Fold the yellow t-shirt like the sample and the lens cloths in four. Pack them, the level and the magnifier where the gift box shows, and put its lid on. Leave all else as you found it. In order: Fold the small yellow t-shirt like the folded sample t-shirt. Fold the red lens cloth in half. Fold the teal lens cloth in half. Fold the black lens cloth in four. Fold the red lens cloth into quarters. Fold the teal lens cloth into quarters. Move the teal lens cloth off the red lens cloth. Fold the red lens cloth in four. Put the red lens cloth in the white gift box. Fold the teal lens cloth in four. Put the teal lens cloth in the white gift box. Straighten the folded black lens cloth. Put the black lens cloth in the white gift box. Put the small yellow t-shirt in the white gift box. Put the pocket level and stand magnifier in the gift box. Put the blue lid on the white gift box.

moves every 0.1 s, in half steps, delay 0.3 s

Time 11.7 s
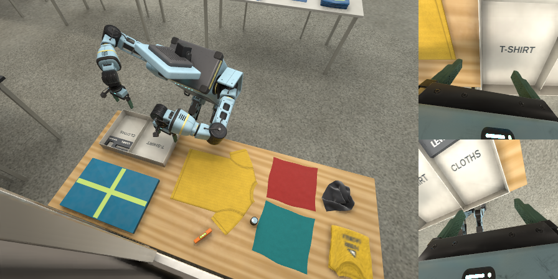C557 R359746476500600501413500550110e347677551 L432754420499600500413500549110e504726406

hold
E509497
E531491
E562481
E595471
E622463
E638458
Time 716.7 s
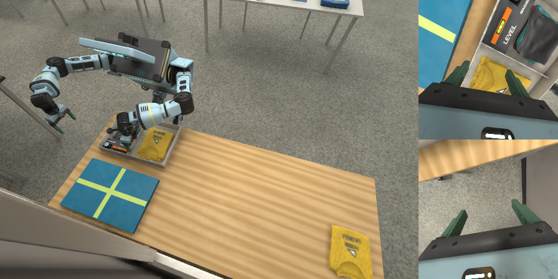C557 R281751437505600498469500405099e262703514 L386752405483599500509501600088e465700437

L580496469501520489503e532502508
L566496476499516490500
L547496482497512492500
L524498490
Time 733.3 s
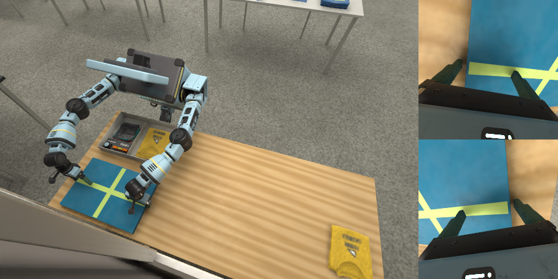C557 R316779359518597485407521529107e309720444 L399778330477597499408479533110e460719391

R508500497 L492500503
hold
L492500503501500502500
hold
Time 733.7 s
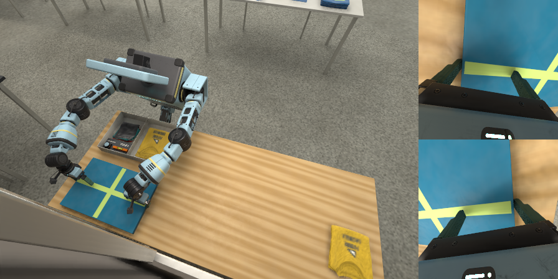C557 R318779359517597485407521529108e310720444 L398778331477597498408479533110e459719392

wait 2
R506498498 L494498502
R506496498 L494496502
R506494498 L494494502
R506492500 L494492502
R508492499 L494492502
R506494498
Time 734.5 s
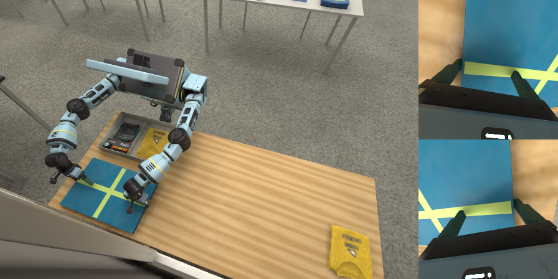C557 R317779358517598486407520529108e310720444 L398777330478597498408479532110e458719392

hold
hold
hold
R506492500 L493492504
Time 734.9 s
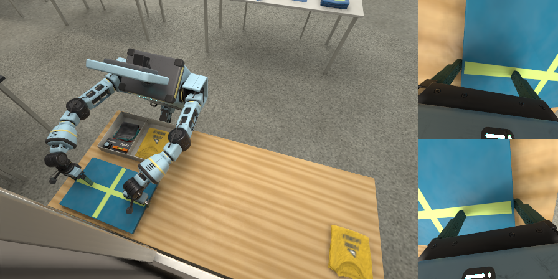C557 R318778358517597486407521529108e310720444 L398777330478597498408479532110e458719392

R506486500 L493486504
R506480498 L494480502
R506476498 L494476502
R506474500 L494474502
R506474500 L495474504
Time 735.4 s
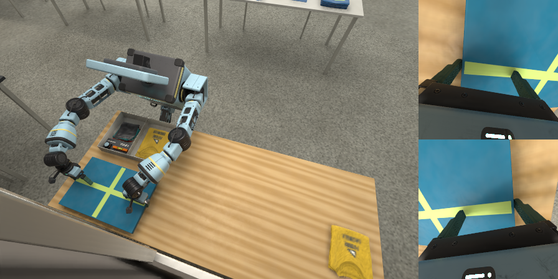C557 R318776359517598486407520529108e310719444 L398775331478597498408479532110e459718392

R506474500e501480504 L493474504
R506472500 L495472504
R509472501 L495472504
R509474501 L496474506
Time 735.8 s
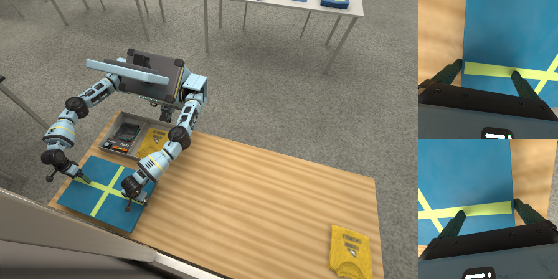C557 R318772359517597486407521529108e310717444 L398770331478597498408479532110e459716392

R507474502 L494474506
R508474506 L494474508
R508474506 L495476510
R508474506 L495476510
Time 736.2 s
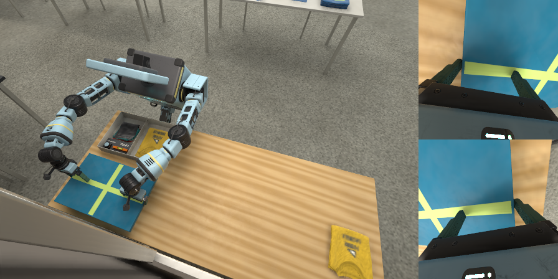C557 R318766359517598486407520529108e310713444 L398764331478597498408479532110e459713392

R509478503 L496478506
R509484501 L496484506
hold
R506496500 L493496504
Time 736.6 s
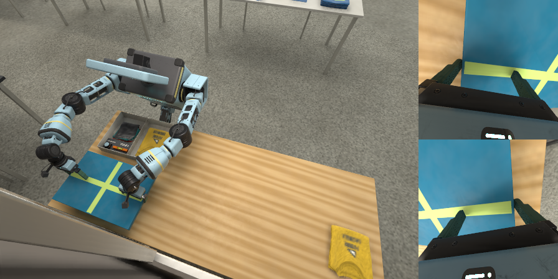C557 R318761361517598486407520529108e309711446 L399760333478597498408479532110e461710392

hold
hold
hold
E500502
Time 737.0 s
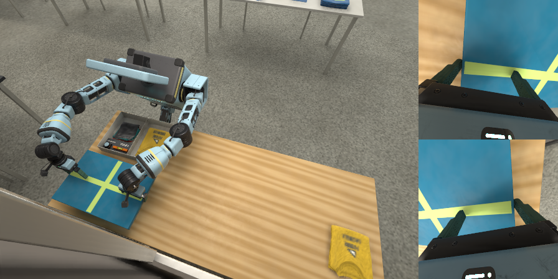C557 R318760361517598486407520529109e308710446 L399758333478597498408479532110e461709392

E497519
E493545
E489569
E489574
E492557
hold
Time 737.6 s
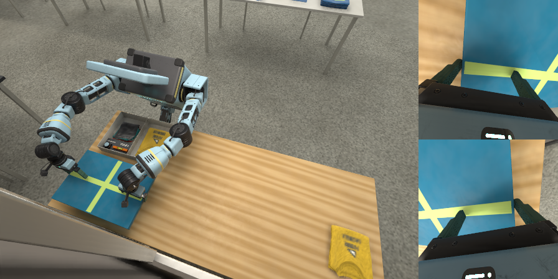C557 R318760361517598486407520529108e308710446 L399758333478597498408479532110e461709392

hold
hold
hold
hold
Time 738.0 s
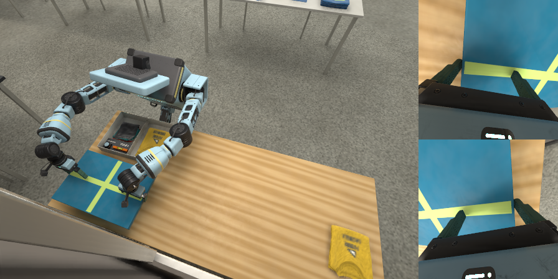C557 R318760361517598486407520529109e308710446 L399758333478597498408479532110e461709392

hold
R507494502 L495494504
R508490503 L496490506
R509484507 L495484510e504484500
R510480509 L497480514
R509482507 L496482512
